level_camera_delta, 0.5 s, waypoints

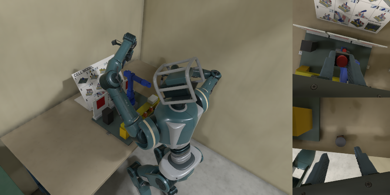R 274 910 1131, 0 100 0, 28 0 96, 52. L -109 638 1032, -26 95 18, 58 1 81, 23. Base. Camera 1029, 6 65 75, 100 -9 0

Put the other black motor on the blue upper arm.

R500500500500500500500 L543502513500501500495 B500500500
